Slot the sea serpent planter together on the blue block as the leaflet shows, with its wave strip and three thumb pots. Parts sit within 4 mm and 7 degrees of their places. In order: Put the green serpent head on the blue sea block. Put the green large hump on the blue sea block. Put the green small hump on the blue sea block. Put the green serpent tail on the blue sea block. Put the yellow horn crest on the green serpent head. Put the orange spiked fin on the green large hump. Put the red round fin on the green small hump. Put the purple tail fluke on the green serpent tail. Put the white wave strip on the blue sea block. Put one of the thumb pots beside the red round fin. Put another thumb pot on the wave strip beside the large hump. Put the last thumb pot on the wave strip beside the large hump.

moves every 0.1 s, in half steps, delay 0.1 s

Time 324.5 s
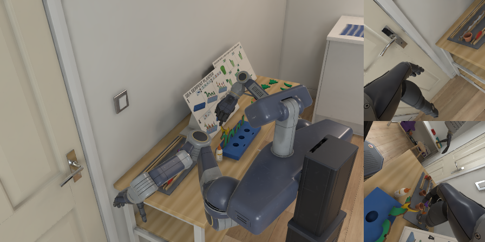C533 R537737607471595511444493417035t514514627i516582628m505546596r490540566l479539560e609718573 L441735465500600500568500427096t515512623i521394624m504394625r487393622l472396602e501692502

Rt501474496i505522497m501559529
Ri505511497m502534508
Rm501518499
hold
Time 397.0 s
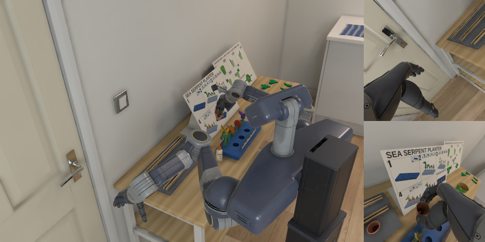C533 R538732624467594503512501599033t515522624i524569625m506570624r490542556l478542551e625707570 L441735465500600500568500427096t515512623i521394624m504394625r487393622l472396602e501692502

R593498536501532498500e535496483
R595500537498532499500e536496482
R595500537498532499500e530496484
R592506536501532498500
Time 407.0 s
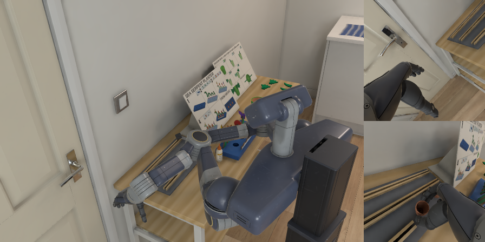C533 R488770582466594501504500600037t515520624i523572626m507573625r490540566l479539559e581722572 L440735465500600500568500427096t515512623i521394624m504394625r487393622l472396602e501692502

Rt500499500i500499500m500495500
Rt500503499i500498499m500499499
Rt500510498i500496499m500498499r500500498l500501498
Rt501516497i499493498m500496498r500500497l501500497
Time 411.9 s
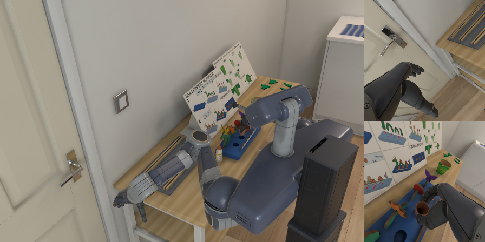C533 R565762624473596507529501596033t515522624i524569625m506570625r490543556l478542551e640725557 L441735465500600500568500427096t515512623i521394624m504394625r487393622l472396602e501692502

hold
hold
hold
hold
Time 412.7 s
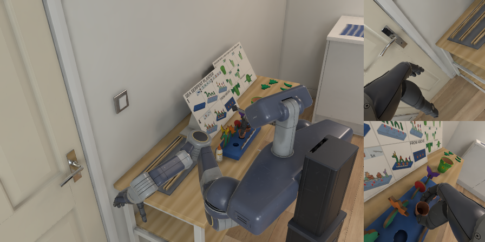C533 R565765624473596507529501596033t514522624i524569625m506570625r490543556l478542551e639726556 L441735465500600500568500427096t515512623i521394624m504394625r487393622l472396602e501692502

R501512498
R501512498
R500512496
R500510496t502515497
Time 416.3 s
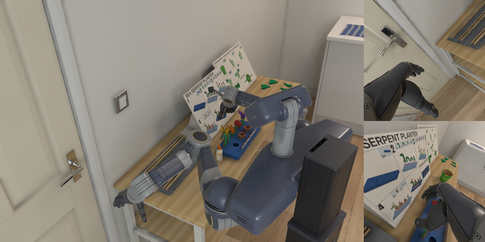C533 R533741627471595514545501589053t515513625i524581625m506581625r490540566l478539560e607710575 L441735465500600500568500427096t515512623i521394624m504394625r487393622l472396602e501692502

R416500439502506501500e422494509
R414498438502506501500e418490505
R414500438502506501500e411494499
R417506442501506503500e412502493
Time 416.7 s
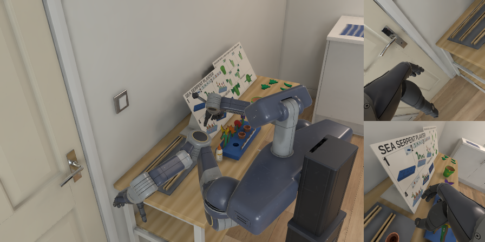C533 R514741614471594517549500587053t515513625i524581625m506581625r490540566l478539560e589709576 L440735465500600500568500427096t515512623i521394624m504394625r487393622l472396602e501692502

R429528450501506503500e426514488
R444556460e440524486
R468576475500502500500e470536488
R489578490e489540490
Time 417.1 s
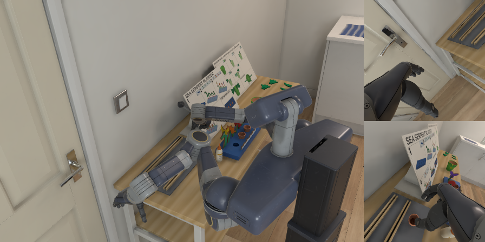C533 R500750604471594518553500585053t515513625i524581625m506581625r490540566l478539560e577713573 L440735465500600500568500427096t515512623i521394624m504394625r487393622l472396602e501692502

R502562496e499534493
R504540497e502520496
R503516499
R501504498
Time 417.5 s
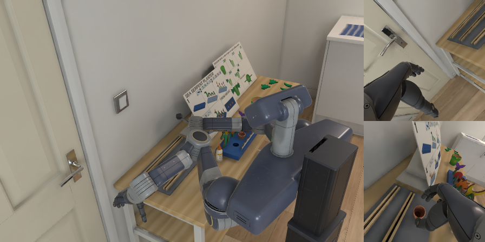C533 R499762603471594518553500585053t515513625i524581625m506581625r490540566l478539560e577718572 L440735465500600500568500427096t515512623i521394624m504394625r487393622l472396602e501692502

hold
R501498498
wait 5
R503516499
R503536499
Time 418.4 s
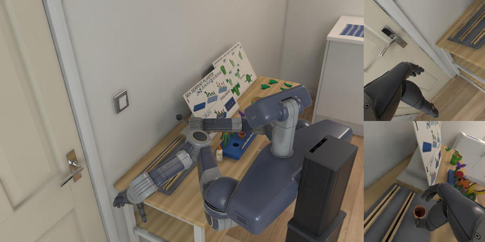C533 R499762604471594518553500585053t515513625i524581625m506581625r490540566l478539560e577719572 L440735465500600500568500427096t515512623i521394624m504394625r487393622l472396602e501692502

R501538498
R501530498
R501516498
hold
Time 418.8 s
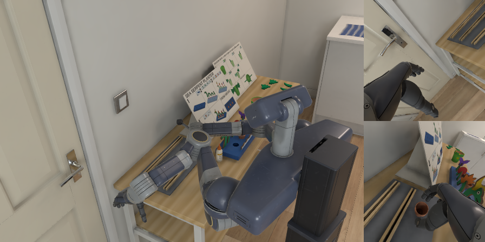C533 R499770604471594518553500585053t515513625i524581625m506581625r490540566l478539560e578723571 L440735465500600500568500427096t515512623i521394624m504394625r487393622l472396602e501692502

hold
Rt500504500i500496500m500496500
Rt500505500i500495500m500495500
Rt500505500i500495500m500495500
Rt500504500i500495500m500495500
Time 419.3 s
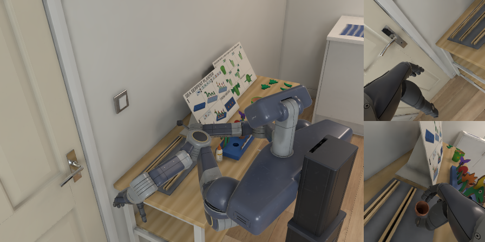C533 R499770604471594518553500585046t515516625i524577625m506577625r490540566l478539560e578723571 L440735465500600500568500427096t515512623i521394624m504394625r487393622l472396602e501692502

Rt500504500i500495500m500495500
Rt500504500i500495500m500495500
Rt500504500i500495500m500495500
Rt500501500i500495500m500495500
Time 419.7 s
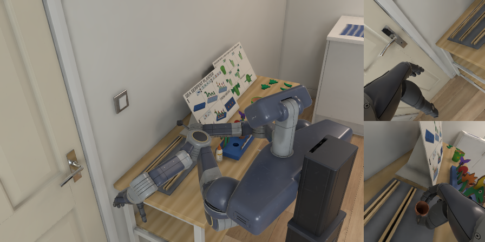C533 R499770604471594518553500585036t515520625i524572626m506571626r490540566l478539560e578723571 L440735465500600500568500427096t515512623i521394624m504394625r487393622l472396602e501692502

Rt500503499i499498499m500499499
Rt501510498i499497499m500497498r500501498l501500499
Rt501517497i499495499m500496498r500500497l501500497
Rt501517496i499493498m500494498
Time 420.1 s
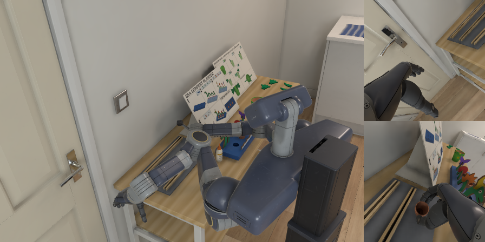C533 R499770604471594518553500585034t515521624i524570625m506570625r490540565l479539559e578723571 L440735465500600500568500427096t515512623i521394624m504394625r487393622l472396602e501692502

Ri499492498m500493498r500500497l501500497
Rt501515497i499491498m500492498r500500497l501500497
hold
Rr500500497l500500498
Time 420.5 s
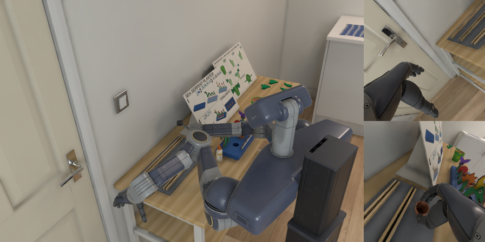C533 R499770604471594518553500585033t515522624i524571625m506570625r490540561l479539555e578723571 L440735465500600500568500427096t515512623i521394624m504394625r487393622l472396602e501692502

Rl500500498
R501496498
R501480498r500501498l500501498
R501464498
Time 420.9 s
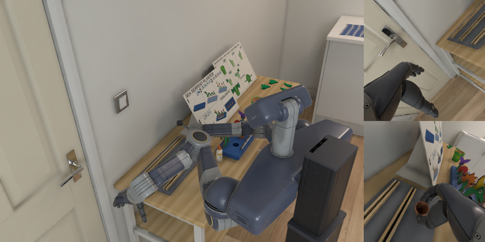C533 R499770604471594518553500585033t515522624i524570625m506570625r490540559l479539553e578722571 L440735465500600500568500427096t515512623i521394624m504394625r487393622l472396602e501692502

R501462498e497478505
R501468498r499501499l500501499
R501480498
hold
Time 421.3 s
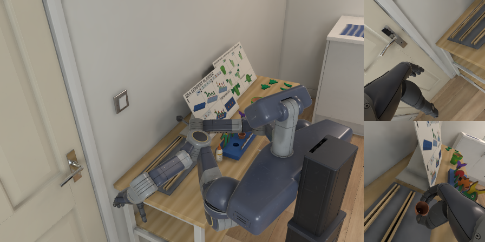C533 R499762604471594518553500585033t515522624i524570625m506570625r490541557l479541552e577719572 L440735465500600500568500427096t515512623i521394624m504394625r487393622l472396602e501692502

Rr500501499l500501499
hold
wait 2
R501476498
R501452498
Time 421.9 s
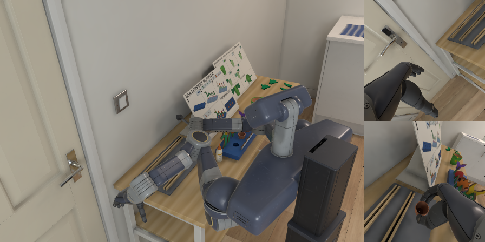C533 R499762604471594518553500585033t515522624i524570625m506570625r490542556l478542551e577718572 L440735465500600500568500427096t515512623i521394624m504394625r487393622l472396602e501692502

R501428498e493462505
R504410497e490452506
R509402495e499452506
R520406492500502500500e502456505
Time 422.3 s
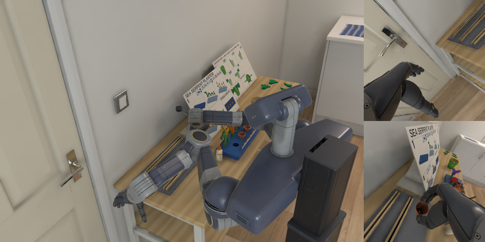C533 R500745603471594518553500585033t515522624i524570625m506570625r490542556l478542551e577709574 L440735465500600500568500427096t515512623i521394624m504394625r487393622l472396602e501692502

R547428485500504500500e527466509
R575456479500506500500e560460514
R590478475500506500500e582448511
R597492474500506500500e591444504
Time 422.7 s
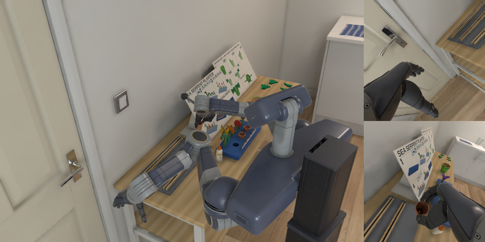C533 R512732600472594519556500583033t515522624i524570625m506570625r490542556l478542551e589699576 L440735465500600500568500427096t515512623i521394624m504394625r487393622l472396602e501692502

R598500472498506499500e591440495
R599502470498508499500e590448488
R599502470498508499500e586472484
R597500474496506498500
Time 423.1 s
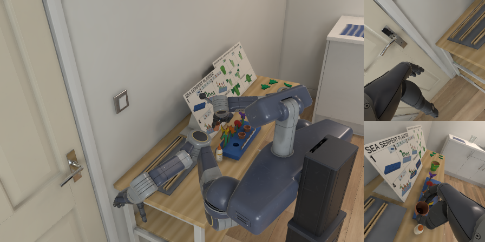C533 R533731594473594521560500580033t515522624i524570625m506570625r490542556l478542551e609689574 L440735465500600500568500427096t515512623i521394624m504394625r487393622l472396602e501692502

R596500485496508498500
R590500502498512499500e578494471
R560502540498516499500e548488479
R529510572498518499500e512492493
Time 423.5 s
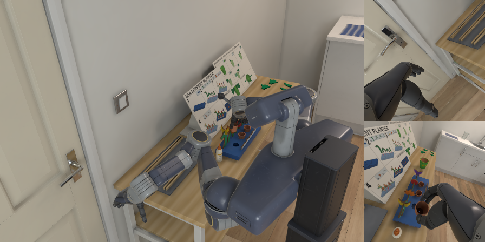C533 R553732594475594521566501575033t515522624i524570625m506570625r490542556l478542551e625688569 L441735465500600500568500427096t515512623i521394624m504394625r487393622l472396602e501692502

R511538570498516499500e490494502
R502566550499510497500e488506507
R499586524501506498500e490530511
R500592504e493540510
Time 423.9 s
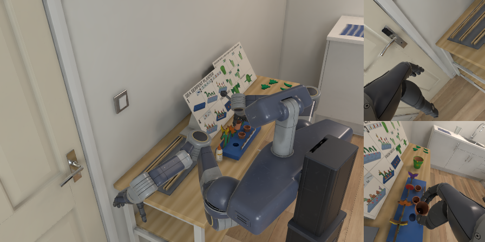C533 R556742608478595522573501568033t515522624i524570625m506570625r490542556l478542551e624691570 L440735465500600500568500427096t515512623i521394624m504394625r487393622l472396602e501692502

R500584496502500501500e497542507
R500568496e493538505
R500548496e496534505 Le500502500
R499530497e496530505
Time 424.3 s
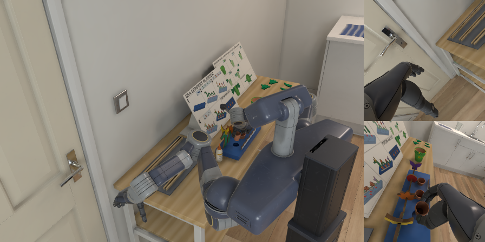C533 R556760608478595523573501568033t515522624i524570625m506570625r490542556l478542551e623699571 L441735465500600500568500427096t515512623i521394624m504394625r487393622l472396602e501692502

R501514498e497518501
Re500510500
hold
hold
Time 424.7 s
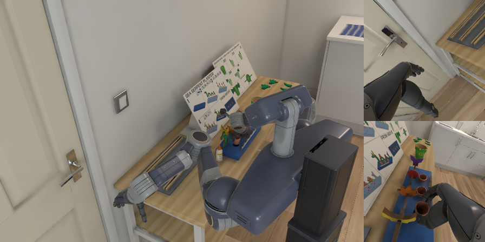C533 R556763608477595523573501568033t515522624i524570625m506570625r490542556l478542551e623702571 L441735465500600500568500427096t515512623i521394624m504394625r487393622l472396602e501692502

hold
R499498497
hold
R497498496
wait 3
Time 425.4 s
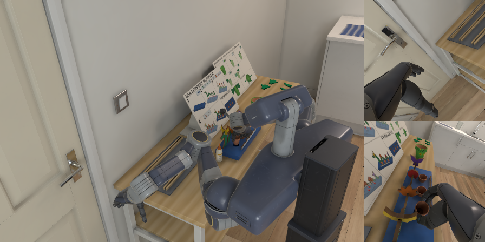C533 R555763608478595523573501568033t515522624i524570625m506570625r490542556l478542551e623702571 L441735465500600500568500427096t515512623i521394624m504394625r487393622l472396602e501692502

R501506498
R500512500
R500514500
R501514498
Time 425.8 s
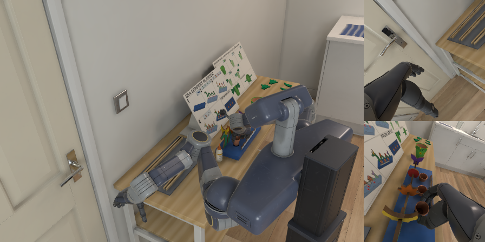C533 R555765608477595523573501568033t515522624i524570625m506570625r490542556l478542551e623703571 L441735465500600500568500427096t515512623i521394624m504394625r487393622l472396602e501692502

R501514498
R501512498
R499512497
R499510497
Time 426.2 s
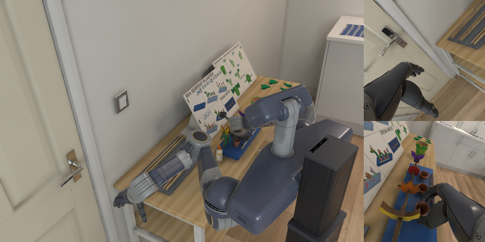C533 R555769608477595523573501568033t515522624i524570625m506570625r490542556l478542551e622705571 L441735465500600500568500427096t515512623i521394624m504394625r487393622l472396602e501692502

R501506498
hold
hold
hold
hold
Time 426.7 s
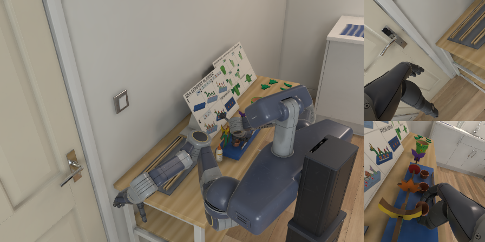C533 R555770608477595523573501568035t515520624i524571626m506570625r490542556l478542551e622706571 L441735465500600500568500427096t515512623i521394624m504394625r487393622l472396602e501692502

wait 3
Rt501508498i500496499m500497499
Rt500501500i500500501m500499500
Rt500499500i500502500m500502500
R501498498t500498500i500503500m500503500
Rt500497500i500504500m500504500
Rt500496500i500504500m500505500r500499502l500499501
Ri500503500m500504500r500497503l501498505
Rt500499500i500502500r500499506l500499504
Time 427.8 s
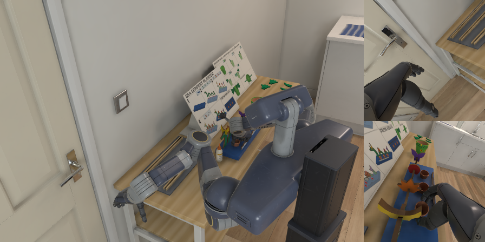C533 R556770608478595523573501568043t515517625i524575626m506575625r490541557l478541551e622706571 L441735465500600500568500427096t515512623i521394624m504394625r487393622l472396602e501692502

Rl501498504
Rr500500503l500499504
Rr500500502l501499504
Rr500500502
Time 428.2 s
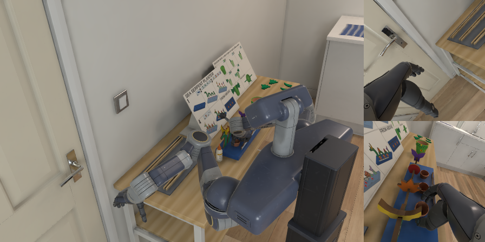C533 R556770608477595523573501568045t515516625i524576626m506576625r490540562l478539557e622706571 L441735465500600500568500427096t515512623i521394624m504394625r487393622l472396602e501692502

Rr500500502
Rr500500502l500500501
Rr500500502
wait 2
R502476496e495482502
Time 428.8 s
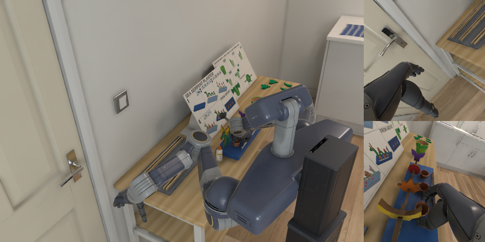C533 R556770608477595523573501568045t515516625i524576626m506576625r490540566l478539559e622706571 L441735465500600500568500427096t515512623i521394624m504394625r487393622l472396602e501692502

R502452496498500499500
R506438496495496496500
R514430498493492492500
R525424499488484488500e517444488
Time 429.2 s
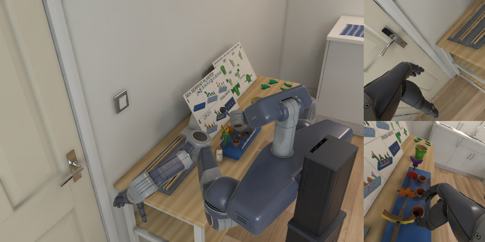C533 R557757608480596519571501570045t515517625i524576626m506576625r490540566l478539559e624698570 L440735465500600500568500427096t515512623i521394624m504394625r487393622l472396602e501692502

R534422499485480481500
R535422497484478479500
R535424497484478479500e519466485
R530434497486480482500e514484489
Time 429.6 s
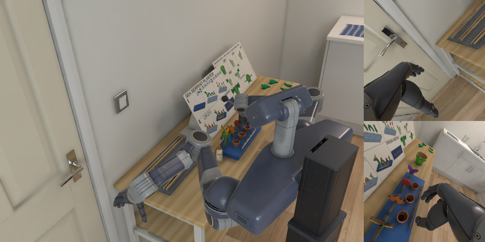C533 R565740607493600505559500581045t515517625i524576626m506576625r490540566l478539559e629687566 L441735465500600500568500427096t515512623i521394624m504394625r487393622l472396602e501692502

R522450495489484486500e509498495
R512472497495492491500e502506501
Re499504502
hold
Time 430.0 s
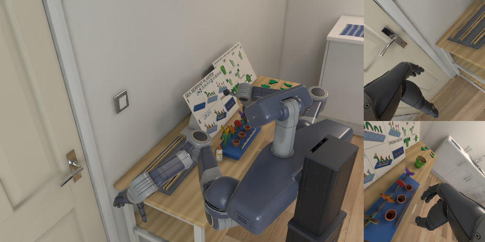C533 R569734607500600500553500585045t515517625i524576626m506576625r490540566l478539559e631687566 L441735465500600500568500427096t515512623i521394624m504394625r487393622l472396602e501692502

hold
hold
hold
hold
